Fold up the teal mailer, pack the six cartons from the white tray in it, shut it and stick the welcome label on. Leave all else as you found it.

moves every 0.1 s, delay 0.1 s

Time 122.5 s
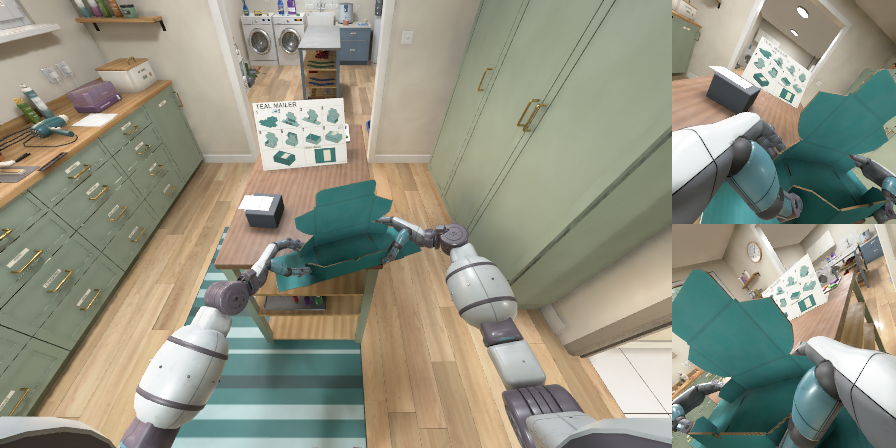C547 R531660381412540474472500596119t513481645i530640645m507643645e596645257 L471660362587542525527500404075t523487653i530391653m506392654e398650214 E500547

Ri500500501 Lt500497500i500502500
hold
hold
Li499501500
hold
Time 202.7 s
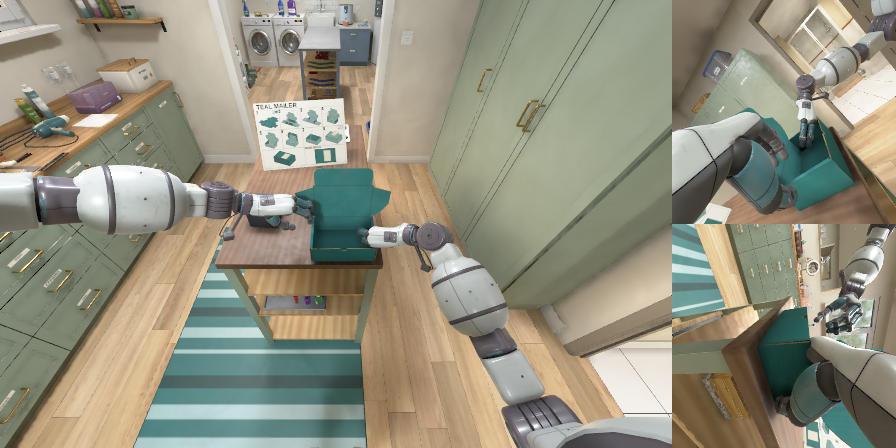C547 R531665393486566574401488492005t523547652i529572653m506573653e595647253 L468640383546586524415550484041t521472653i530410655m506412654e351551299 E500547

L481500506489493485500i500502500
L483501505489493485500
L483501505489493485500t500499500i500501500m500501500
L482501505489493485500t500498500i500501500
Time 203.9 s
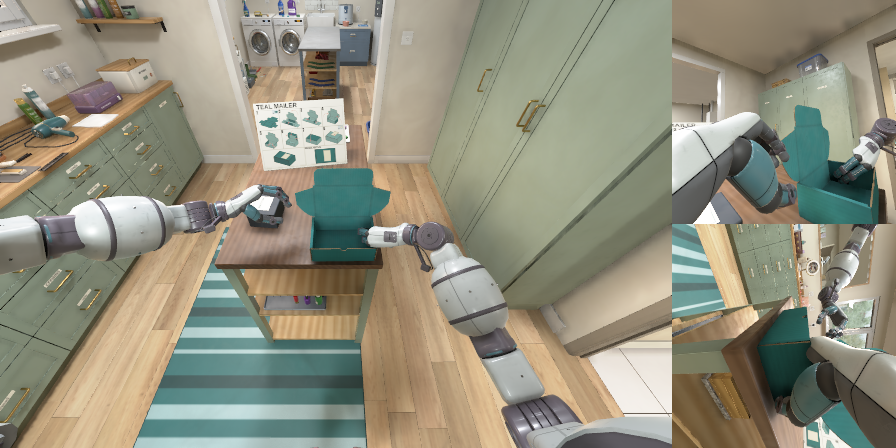C547 R531665393486566574401488492005t523547652i529572653m506573653e595647253 L455637394580559506460561432038t521471653i530413655m506412654e350565294 E500547

L498504524485490493500t500501500i500499500
L499504524485491493500
L499504524485491493500
L500503524485491492500
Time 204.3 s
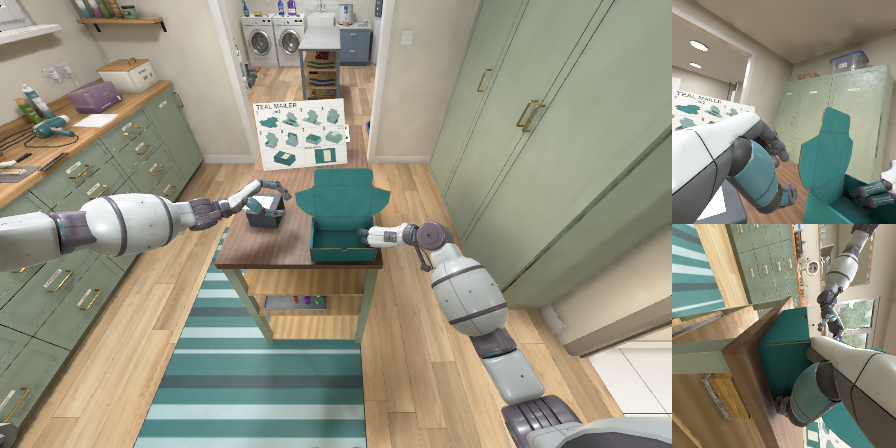C547 R531665393486566574401488492005t522547652i529572653m506573653e595647253 L454637404586550504478545414039t521472653i530412655m506412654e354567298 E500547

L503503525485490492500
L515502527486491492500
L528501527487493493500
L532501518491495495500
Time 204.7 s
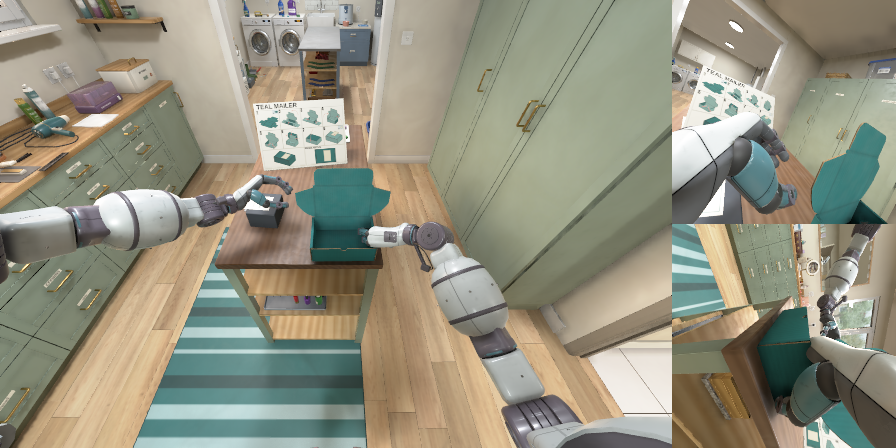C547 R531665393486566574401488492005t522547652i529572653m506573653e596647253 L458637414591541505493527404039t521472653i530412655m506412654e360568304 E500547

L528501506494497497500
L518502492497498499500
L510501483e490506488
L504504477e487508483
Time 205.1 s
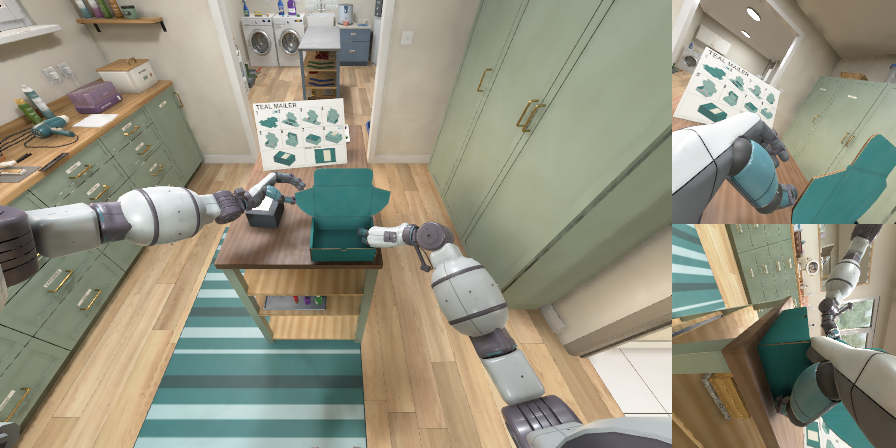C547 R531665393486566574401488492005t522547652i529572653m506573653e595647253 L468636415593538505497520402039t521472653i530412655m506412654e361570305 E500547

L506505476e487510482
L509506477e490513483
L513508478499500499500t501500500i500501500e493515485
L518505483498499499500
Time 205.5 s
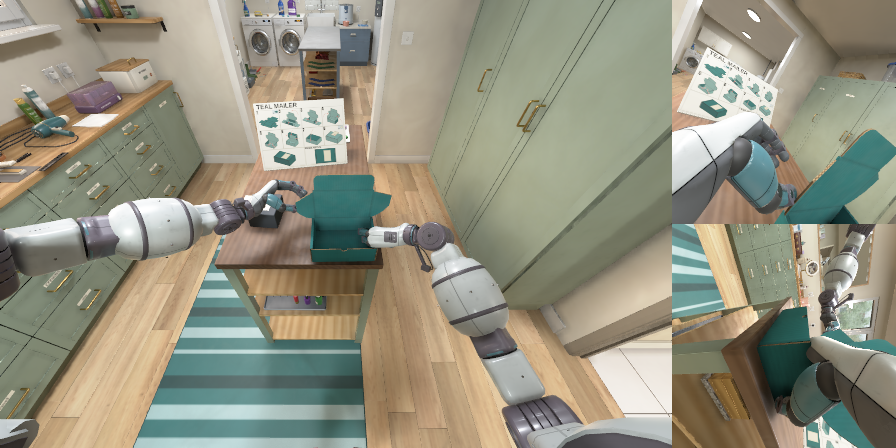C547 R531664393485566574401487491005t522548652i529572653m506574653e596647253 L470638404592538505498520402037t521470653i530412655m506412654e355575296 E500547

L524505487496499499500t501501501i500502500m500502500
L527503493495499500500t501502501i500501500m500501500
L527503499496498500500t501497500i500504500m500502500
L522502504t502489498i500508499m500504499
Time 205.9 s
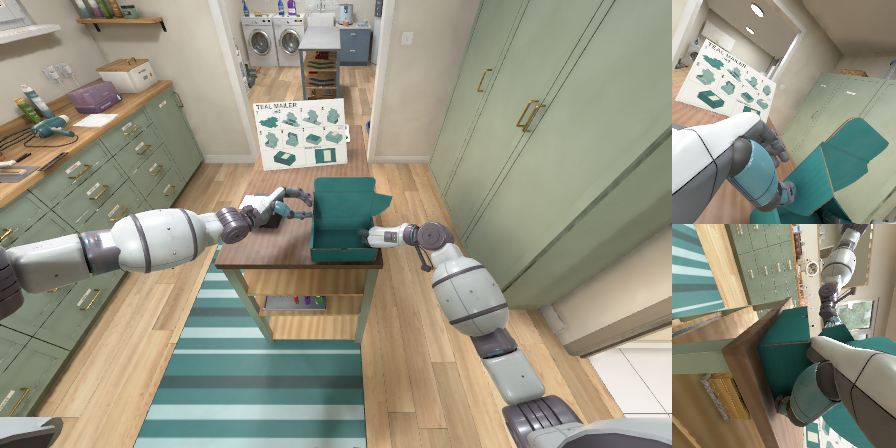C547 R531664393485566574401487491005t522548652i529572653m506574653e596647253 L479638398592538505499515401034t521468653i530414655m506414654e356583294 E500547

L517504505499499499500t502487497i500509498m500505499
L513503507t502487497i500509498m500506499
L512504505499500500500t501495499i500504499m500502500
L509503505t500496499i500505499m500502499
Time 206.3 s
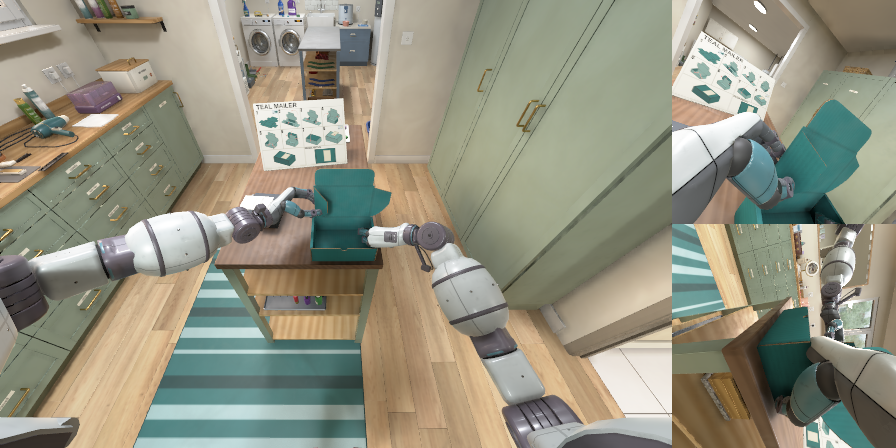C547 R531664393485566574401487491005t522547652i529572653m506573653e596647253 L485639399593537506500513401017t522458651i530421653m506419653e360588294 E500547

L506504504t500496499i500505499m500503499
L505505503t500495499i500505499
L505505503t501495499i500505499
L505504503t501494499i500505499m500502500
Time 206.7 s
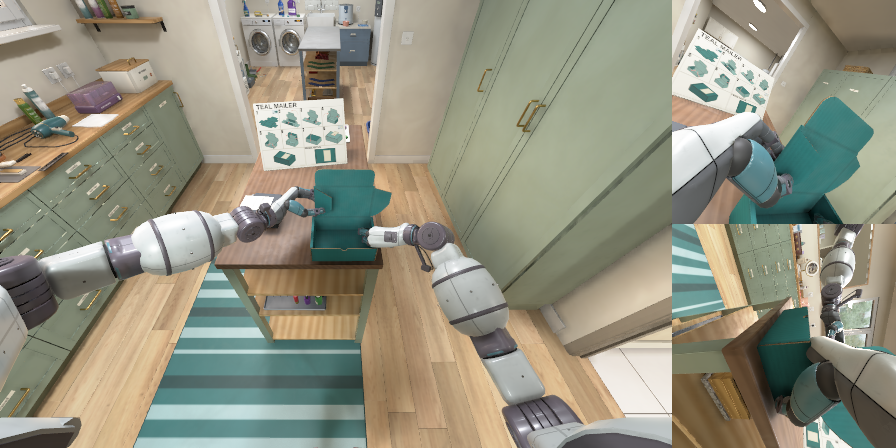C547 R531664393485566574401487491005t522547652i529572653m506573653e596647253 L487639400593537505500513401011t522455650i530425653m506422652e361590295 E500547

L505504503t501494499i500506499m500503500
L505504503t501494499
L505504503t500494498i500507498m500503499
L503504503t500493498i500508497m500503499
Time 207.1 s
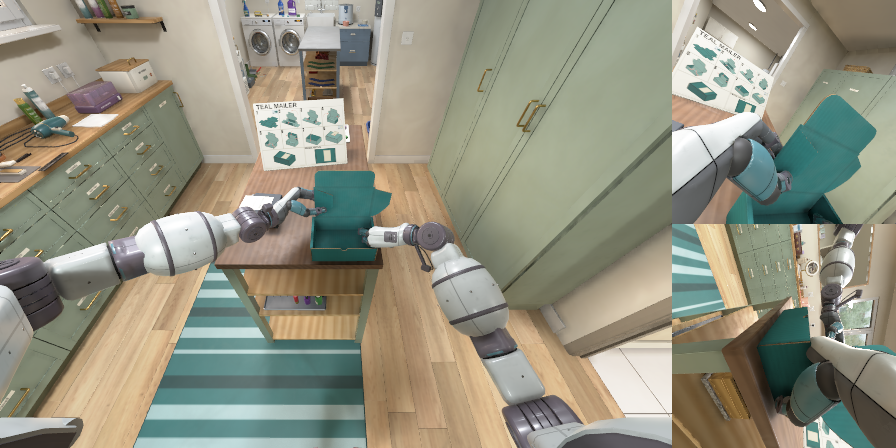C547 R531664393485566574401487491005t522547652i529572653m506573653e596647253 L488639401593537505500513401004t522451650i530427653m506425652e362591295 E500547

Lt500492498i500509498m500503500
Lt500491497i499509497m500503500
Lt501489497i499511497m500503500
Lt501488496i499512496m500504499
L500504500t501489497i500511497m500503499
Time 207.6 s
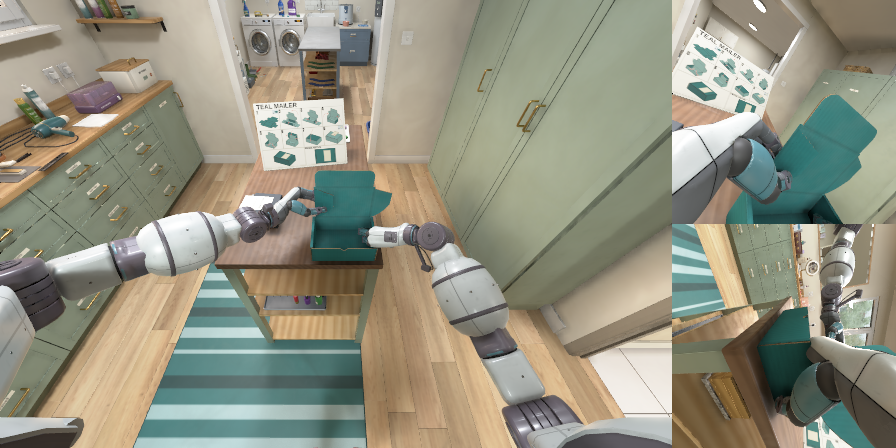C547 R531664393485566574401487492005t522547652i529572653m506573653e596647253 L488639401593537506501513401002t522450650i529428653m506428652e362591295 E500547

L497504497500499500500t500493498i500508498
L495504495t500497499i500502499m500501500
L493503495t500499500i500500499m500501500
L492502496t500499499m500501499
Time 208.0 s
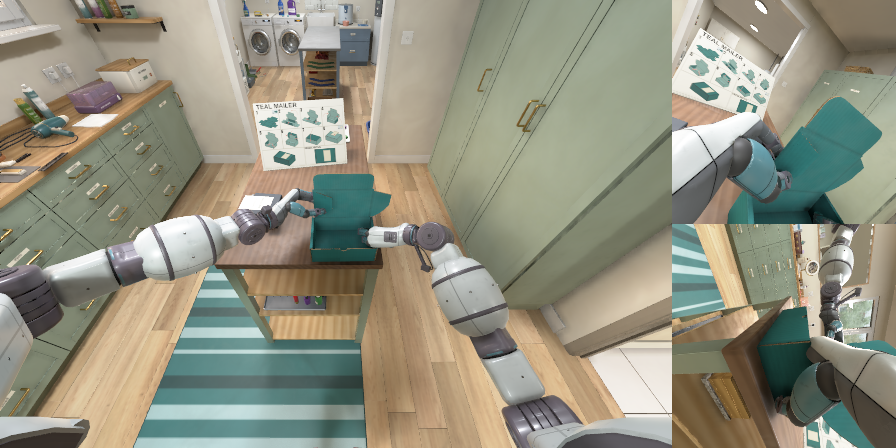C547 R531664393485566574401487492005t522548651i529572653m506574654e595647253 L487640399593537506501514401003t522451651i529427654m506427653e360593291 E500547

L491502497499499500500m500502499
L488502498i500502500m500502499
L486502499t501500500i500501500m500501499
L484501501t501503500i500497500m500498498
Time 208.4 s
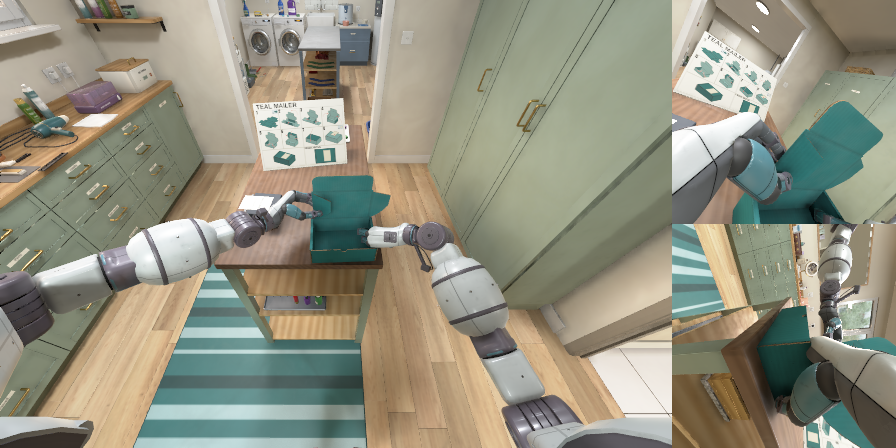C547 R531664393485566574401487491005t522548651i529572654m506574654e595647253 L483640397592537507502513401007t521453651i530425654m505425654e357591289 E500547

L483501502500500500500i500499499m501500498
L478501502501500501500t500506500i500497499m501497498
L473501501503501502500t500505501m500498501
L465501502506503504500t499508502i500494501m500494502
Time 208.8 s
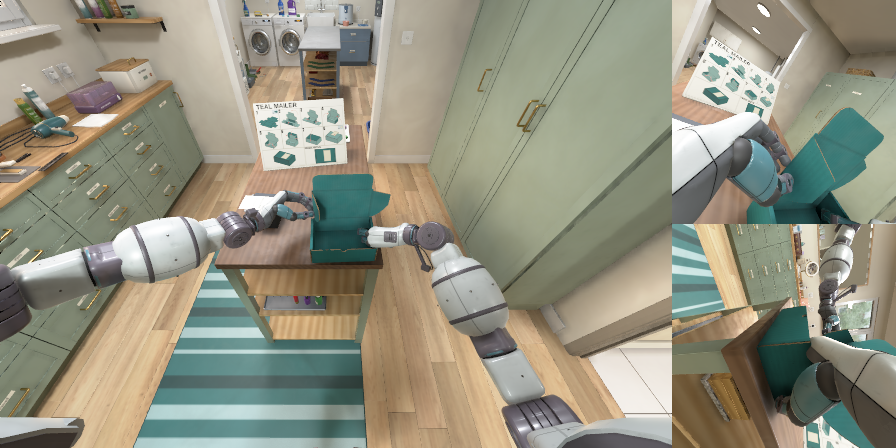C547 R531664393485566574401487491005t522548651i529572653m506574654e595647253 L475640397592538508502515401014t522457651i530422653m506423652e353584289 E500547

L461501502507504505500t499511502i500491501m500491502
L473501502504503504500t500510501i500493501
L490502501t500507501
Lt500504500
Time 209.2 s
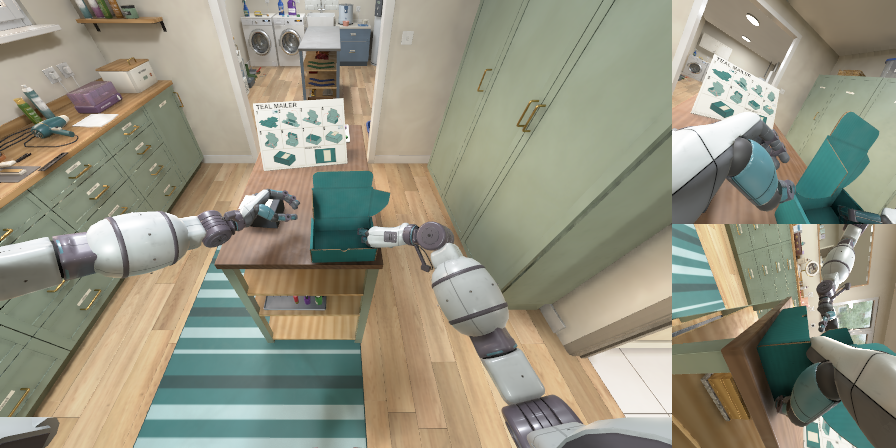C547 R531664393485566574401487491005t522548651i529572653m506574654e596647253 L462640397590542507498522403034t521468653i530413654m506414654e350574289 E500547

hold
Lt500501500
hold
L500503503
L501504505
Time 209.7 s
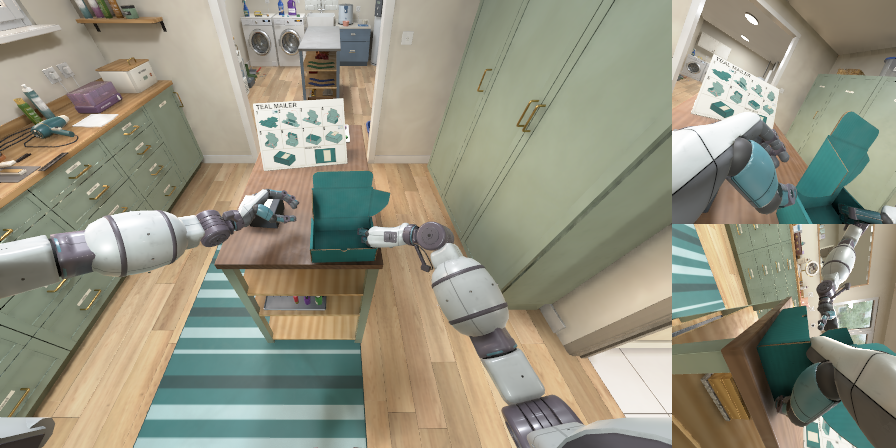C547 R531664393485566574401487491005t522548651i529572653m506574654e595647253 L462640397590542507497522402037t521471653i530413654m506413654e349574289 E500547

hold
L501502503
hold
hold
L501501496506503504500
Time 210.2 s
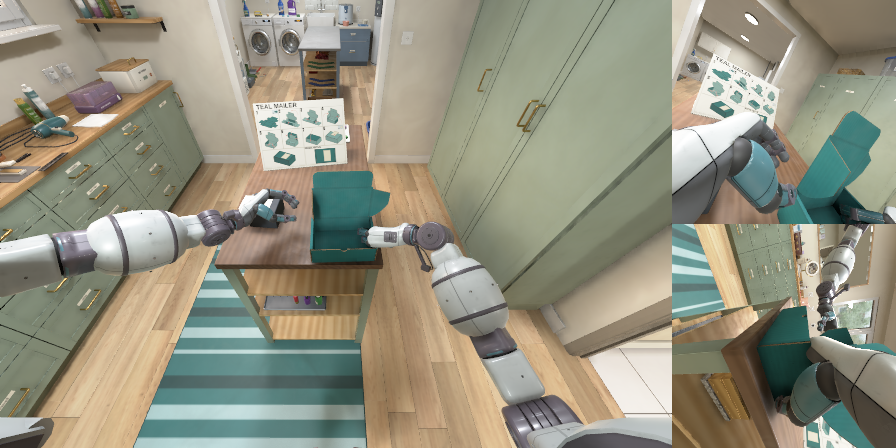C547 R531664393485566574401487491005t522548651i529572653m506574654e595647253 L462640398590542507497522402037t521471653i530413654m506413654e350574290 E500547

L502501490512506508500
L502501487515508510500
L501501487515508510500
L502501487515508509500
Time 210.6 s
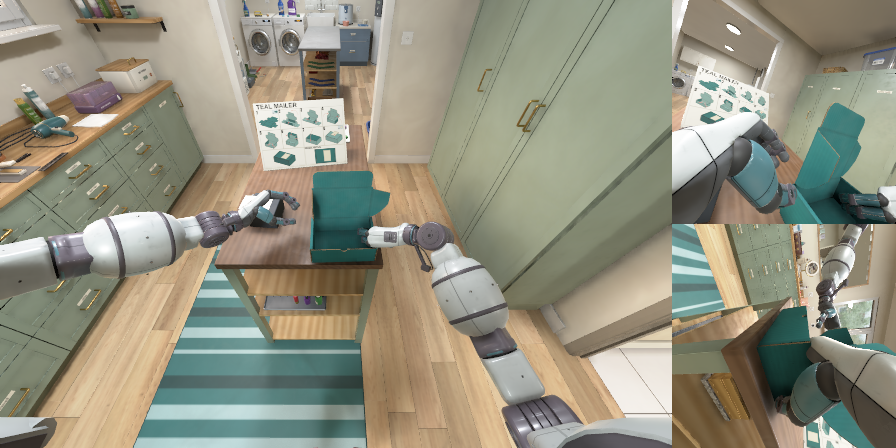C547 R531664393485566574401487491005t522548651i529572653m506574654e595647253 L463640393586551508486538408037t521471653i530413654m506413654e348574287 E500547

L502502486515508509500
L502502486515508510500
L502500487514508510500
L502500487514508510500
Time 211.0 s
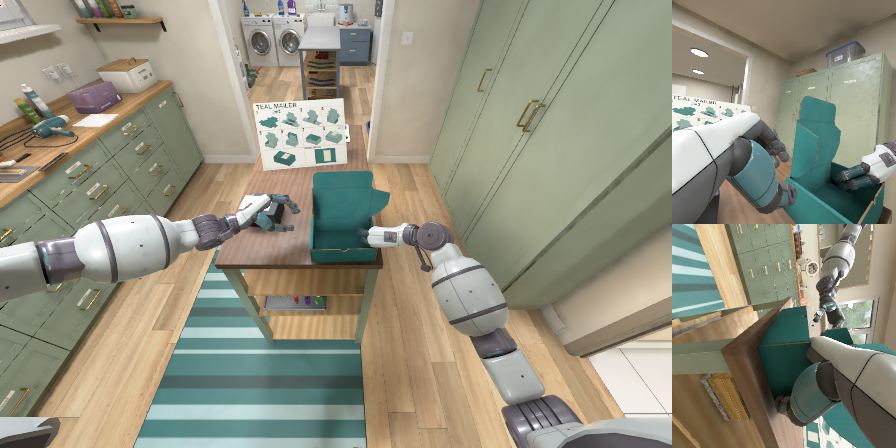C547 R531664393485566574401487491005t522548651i529572653m506574654e595647253 L463640386579560512470554421037t521471653i530413654m506413654e346573284 E500547

L502501487514508510500
L502502486515508509500
L502501486515508509500
L502502486514508510500e496491497
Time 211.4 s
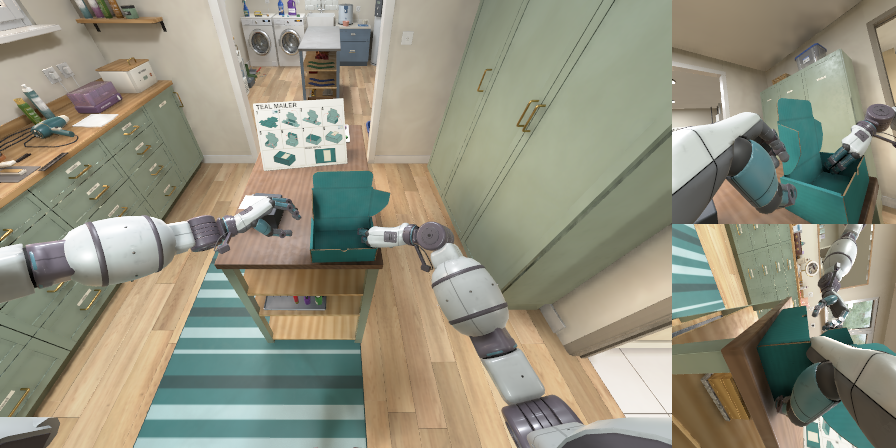C547 R531664393485566574401487491005t522548651i529572653m506574654e595647253 L463640380572567518455565439037t521471653i530413654m506413654e344572281 E500547

L503501487514508510500t500499500i500501500m500501500
L503501489514508510500t500497500
L504503489513508511500t500499500i500500501
L507501494513507512500
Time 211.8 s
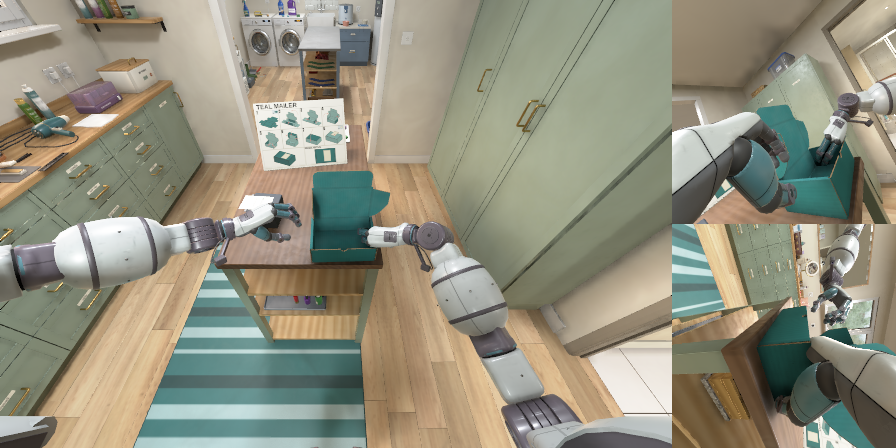C547 R531665393485566574401487491005t522548651i529572653m506574654e595647253 L464641375564572526439568459035t521470653i530414654m506414654e342569280 E500547

L510501497512506513500i500501500
L512501500512505515500
L512501501512505515500
L512501501512505515500
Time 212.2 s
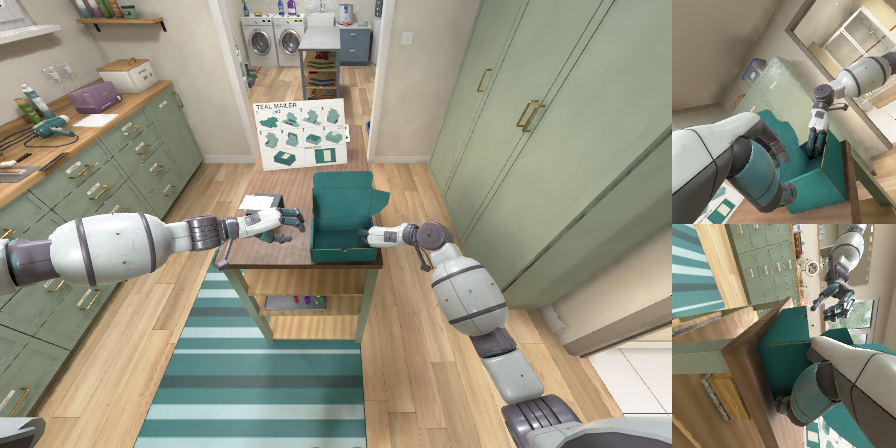C547 R531665393485566574401487491005t522548651i529572653m506574654e595647253 L467641373552578536424561477035t521470653i530415655m506414654e343565283 E500547

L512502500511505515500t500499500m500501500
L512502501511505515500t500497500i500502500
L513502500512505514500t500499500i500501500
L512502500512505514500
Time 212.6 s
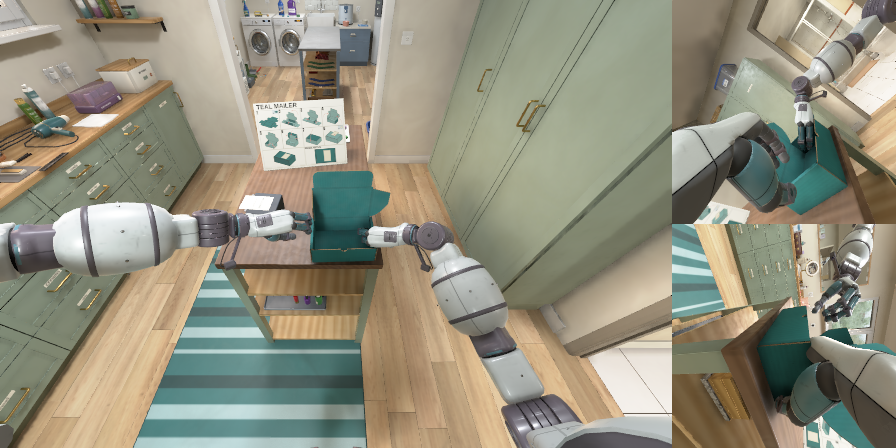C547 R531665393485566574401487491005t522548651i529572653m506574654e595647253 L471641373538580547412546493033t521468653i530416655m506415654e345560289 E500547

L512503500511504515500
L512502501511504515500
L512504501512504515500
L511509505512504513500
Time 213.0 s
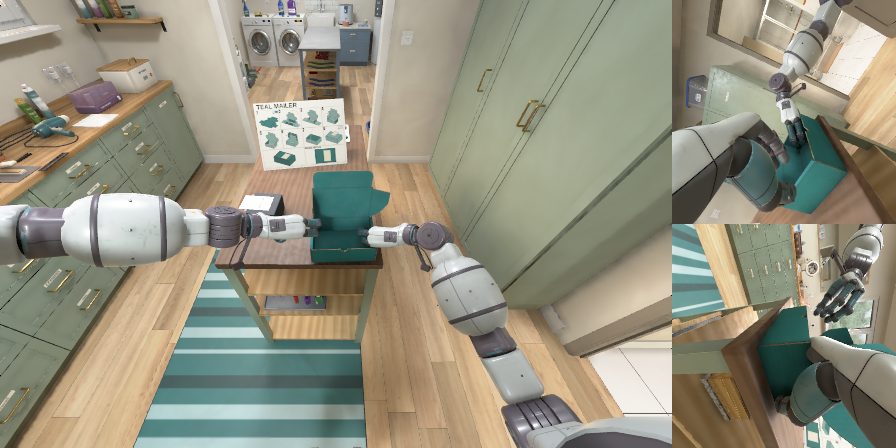C547 R531665393485566574401487491005t522548651i529572653m506574654e595647253 L476642373525577559404527505033t521469653i530416655m506415654e349553296 E500547

L508517512511503511500t500499500i500501500m500501500
L504529521510500508500t500498500m499500500
L501536528509498505500t501494499i500504499m500501500
L500535528507499503500t500501500i501500500m500499500
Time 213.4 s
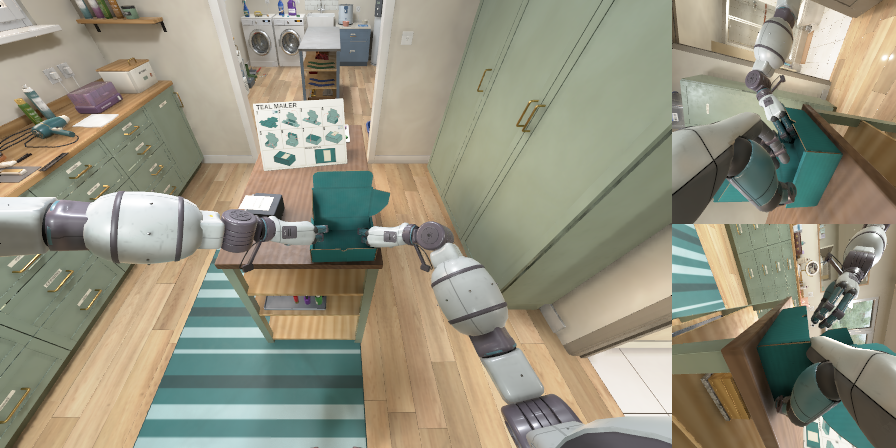C547 R531665394485566574401487491005t522548651i529572653m506574654e595647253 L478648378517570570402513511032t521468653i530416655m506415654e353556301 E500547

L499527526505500501500t500497500i500502500m500501500
L499521524503500500500t500501501i500499501
L499519521502499500500t500499500m500501500
L500513514t500495499i500504499m500502500
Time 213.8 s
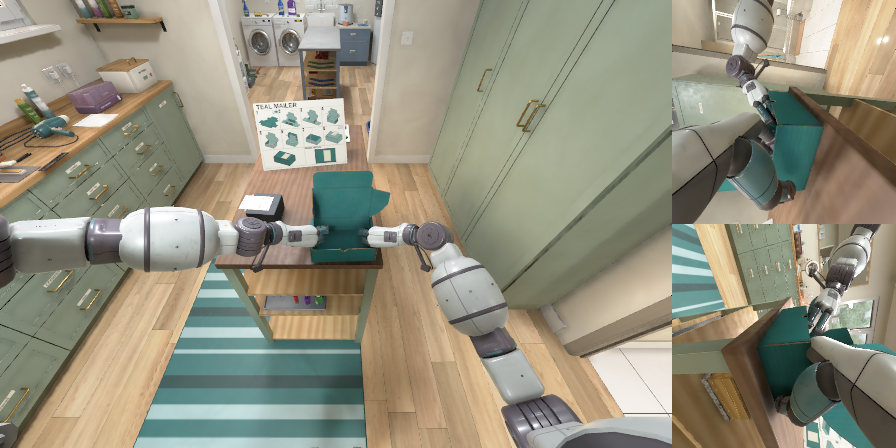C547 R531665393485566574401487491005t522548651i529572653m506574654e595647253 L478659388515565575401510511028t522465653i530418655m506416654e358570302 E500547

Lt500501500i500501500
hold
Li500498500
Lt500501500
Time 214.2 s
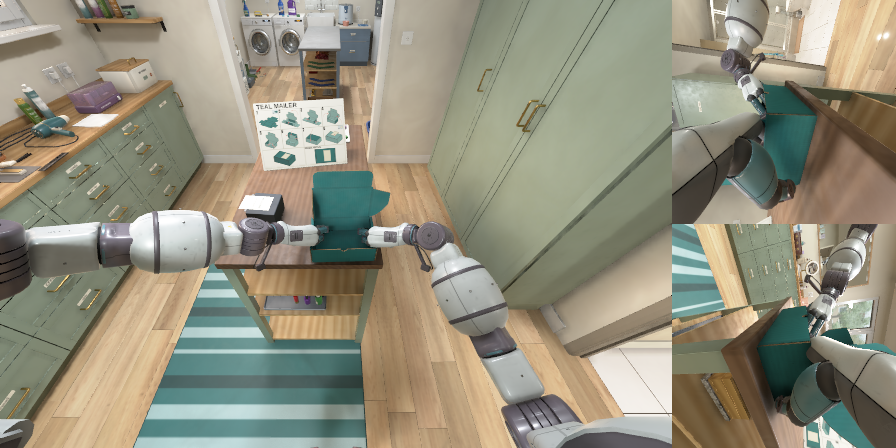C547 R531665393485566574401487491005t522548651i529572653m506574654e595647253 L478662391514564576401510511027t521466653i530419655m506418654e359573302 E500547

Li500499500
L500502502500500500500t500497500i500503500m500503500
Li500501500m500501500
L501503502501500500500t501491498i500505498m500502499
L501503502t500499500i500502500m500502500
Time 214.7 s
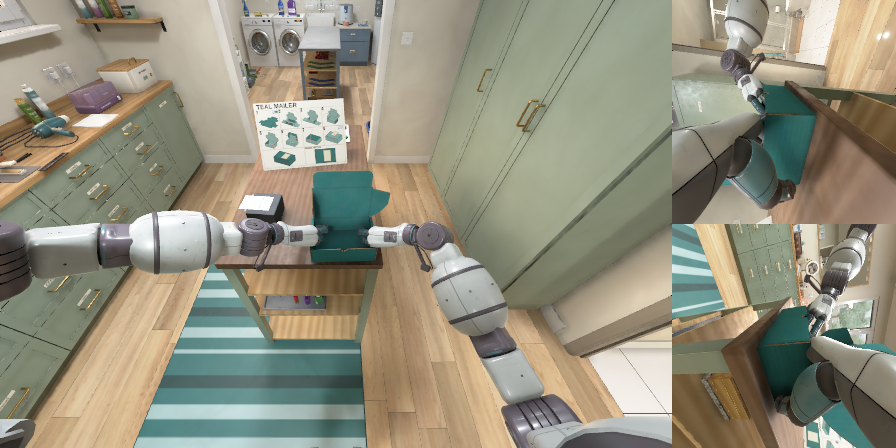C547 R531665393485566574401487491005t522548651i529572653m506574654e595647253 L478662391514563576401510511023t522464653i530420654m506420654e359574302 E500547

L500504501t500497501i500503501m500504501
L500503502t499499501i500505501m500503501
L500504502500500500500t500497500i500504500m500504500
Lt500495500i500501500m500505500
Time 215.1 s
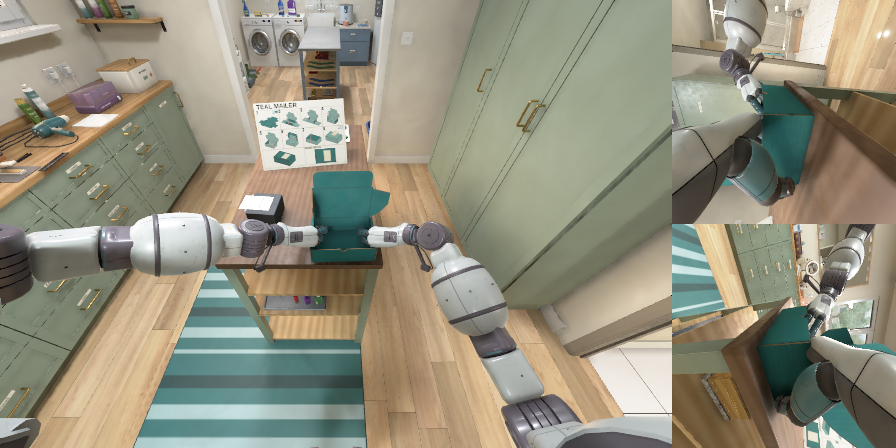C547 R531665393485566574401487491005t522548651i529572653m506574654e595647253 L478663391515563576401510511016t522460653i530424655m506423655e359576301 E500547

L500505502t500495500i500499500m500505500
L500508502m500499500
L500511502500500500500t500495500m500499499
L499511503t500495500
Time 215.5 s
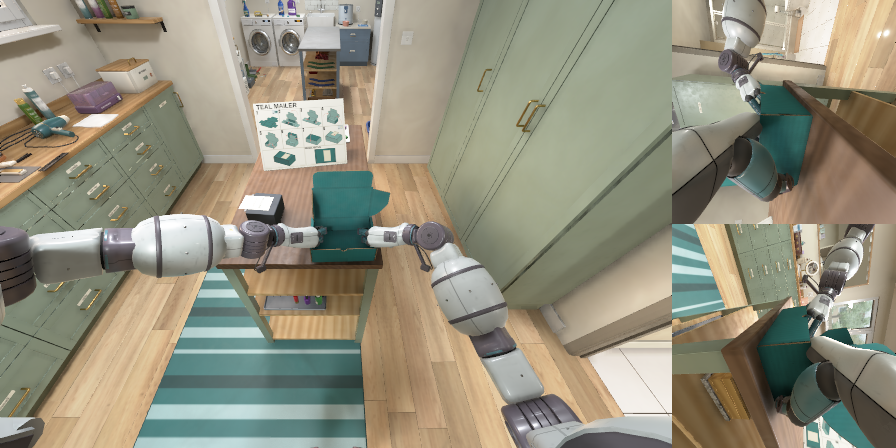C547 R531665394485566574401487491005t522548651i529572653m506574654e595647253 L478664391515563577401510511011t522455653i530423655m506424655e359577301 E500547

L499512503
Lt500497499i500504499m500502500
Lt501488495i500510497m500505498
Lt503479491i500515495m500508497
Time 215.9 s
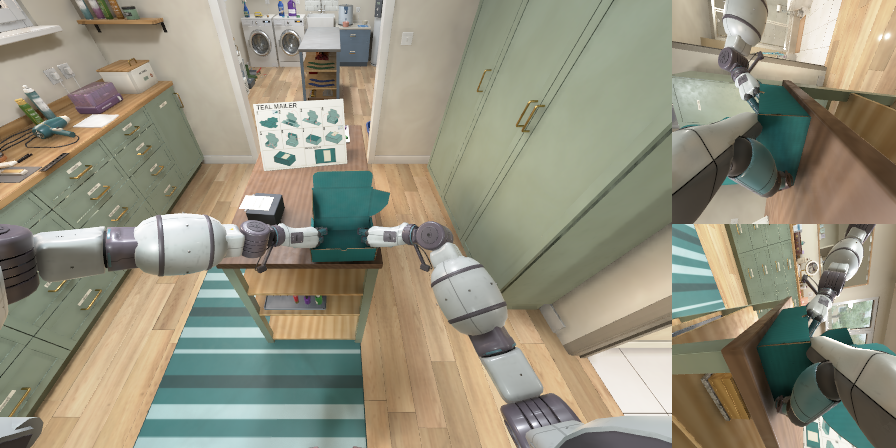C547 R531665394485566574401487491005t522548651i529572653m506574654e595647254 L478665392514565574401511510007t521452653i530424655m506424655e360575303 E500547

Lt503476490i499516494m501508496
R500514502506499499500t501513496i500490497 Li499516494m501508497
R500513502506498499500t501513495i500489497m500495498
R499511503t501507498i500495498m500497499
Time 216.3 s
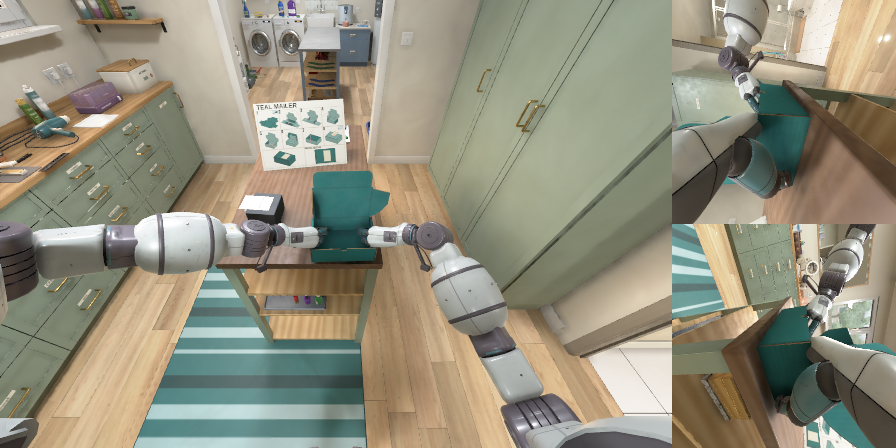C547 R531665394485566574401487491005t522548652i529572654m506574654e595646254 L478665392514566574401511509004t521450652i529426654m506425654e360575303 E500547

R499510503506498499500t500500499i500501500m500501500e496505493
R499509503506497499500t500500499e496504494
R499507503506497499500t500500499
R499506504506497500500t500501500
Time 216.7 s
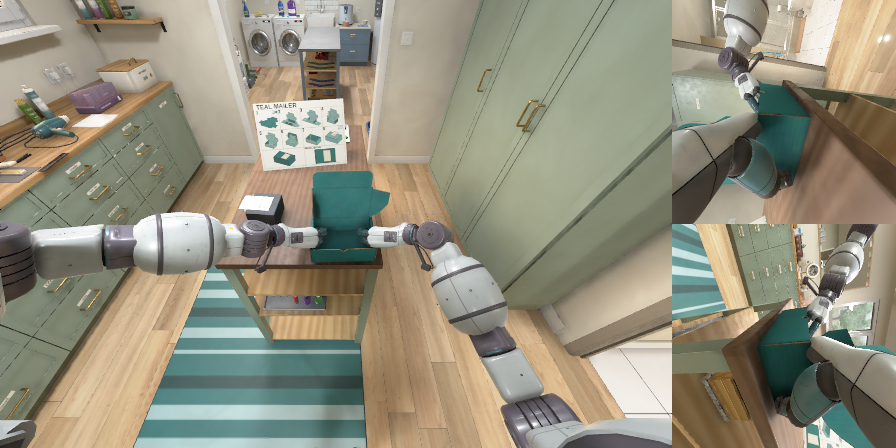C547 R531664393484566574401488489007t522546651i529573654m506575654e595647254 L478665391514566574401511509004t521450652i529426654m506425654e360575303 E500547

R499505503505496500500i500501500m500501500
R499497496504497500500t499498500i500504500m500504500
R500483485501498500500t499491500i500508500m500508500
R501469474498498501500t499494500i500504500m500503500
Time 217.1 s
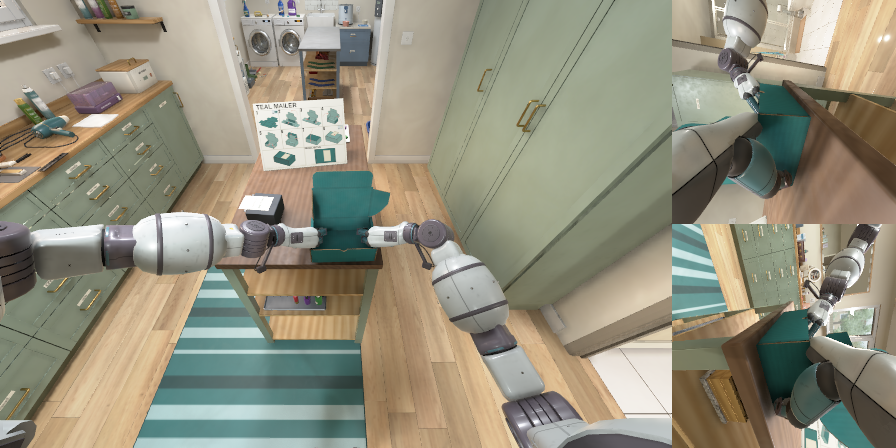C547 R530662391482564574402489486013t522543652i529575654m506577654e597646252 L478665390514566574401511510004t521450652i529426654m506426654e359575302 E500547

R502461469494498502500t499492501i500506501m500505501
R503464471490498504500e516493496
R505468477488498506500t500494501i500506501m500505501e513493502
R508478487486499509500i500503500m500503500e508494505
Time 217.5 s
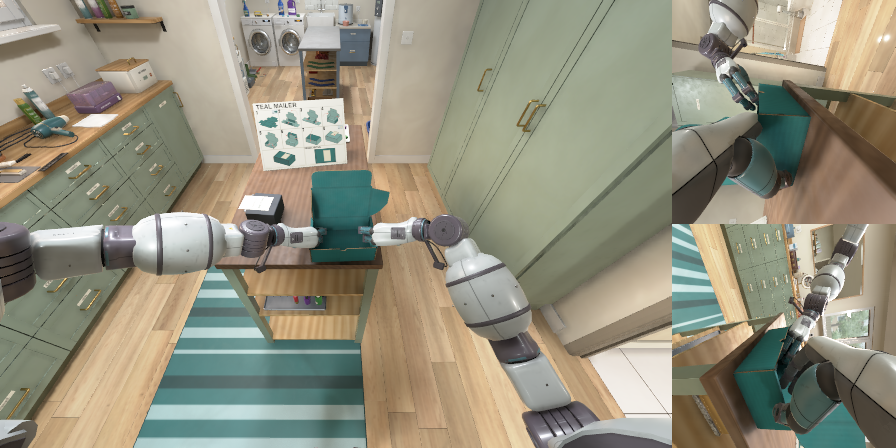C547 R531646379478570568402484485028t521535653i529582655m506583654e604643250 L477665391514565574401511510004t521450652i529426654m506426654e359575302 E500547

R512488499485502511500
R514496506485504513500t500498500i500501500
R514500508485504513500
R514500509485504513500
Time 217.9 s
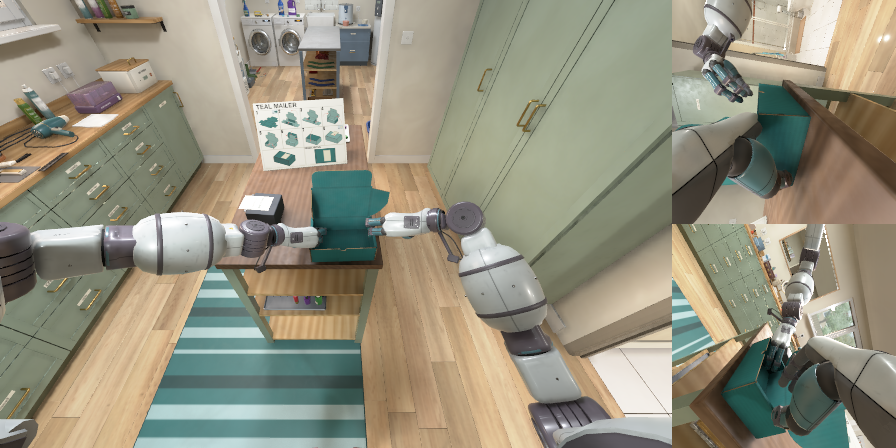C547 R535641377467578554406466493033t521531653i529585655m506585654e605642253 L478665391514565574401511510004t521450652i529426654m506426654e360575302 E500547

R514499509485505513500t500499500
R514499509485505513500t500499500i500501500m500501500
R514500508485505513500
R515500509485505513500
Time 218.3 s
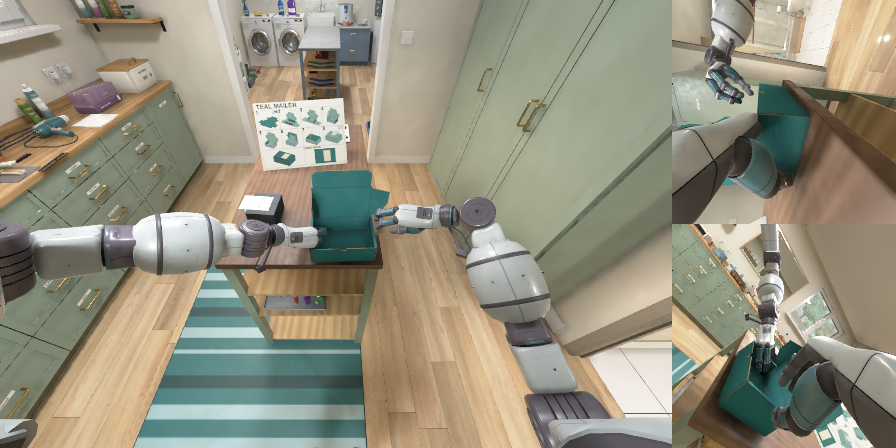C547 R541640380455580540415448508035t521530653i529586655m506586654e604641256 L478665391514565574401511510004t521450652i529426654m506426654e360575302 E500547

R515500509485505513500
R514500509485505513500t500499500
R514500508485505513500
R514501508485505513500
